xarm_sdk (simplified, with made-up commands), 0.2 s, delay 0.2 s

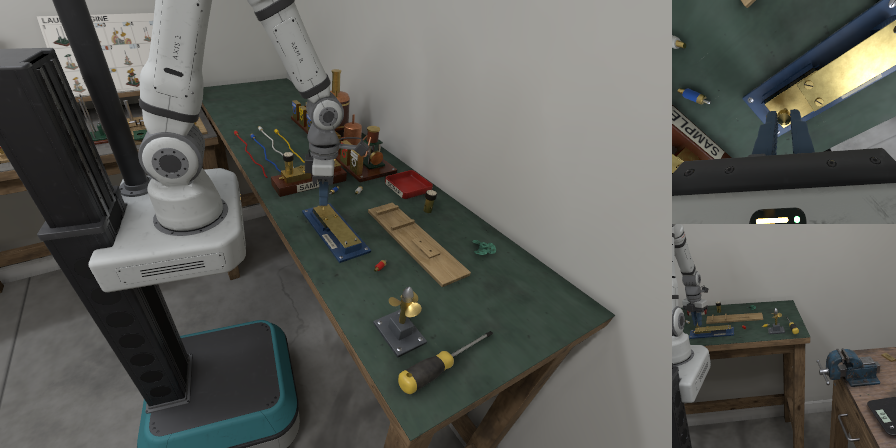R 377 -10 941, 0 0 -100, -30 -96 0, 14. Camera 199 -725 1426, 23 76 -61, 96 -27 3
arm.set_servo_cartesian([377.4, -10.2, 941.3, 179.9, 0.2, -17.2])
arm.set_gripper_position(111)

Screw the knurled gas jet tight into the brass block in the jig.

arm.set_servo_cartesian([377.3, -11.2, 935.3, 179.9, 0.2, -17.3])
arm.set_gripper_position(2)
